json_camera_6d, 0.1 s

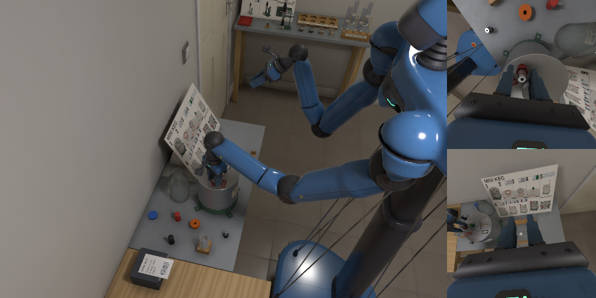R 129 -281 1492, -71 38 59, 18 -71 68, 24. L -36 125 1433, -1 68 73, -64 -57 52, 32. Base. Camera 1355, 2 -68 -73
{"right": {"position": [0.129, -0.281, 1.492], "rotation": [-0.679, -0.591, -0.435, 0.181, -0.709, 0.681], "gripper": 0.024}, "left": {"position": [-0.036, 0.125, 1.433], "rotation": [-0.766, 0.465, -0.444, -0.642, -0.566, 0.517], "gripper": 0.032}, "base": [0.000, 0.000, 0.000]}

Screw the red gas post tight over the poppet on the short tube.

{"right": {"position": [0.128, -0.281, 1.492], "rotation": [-0.679, -0.591, -0.435, 0.181, -0.709, 0.681], "gripper": 0.024}, "left": {"position": [-0.037, 0.126, 1.434], "rotation": [-0.423, 0.662, -0.619, -0.906, -0.319, 0.278], "gripper": 0.032}, "base": [0.000, 0.000, 0.000]}
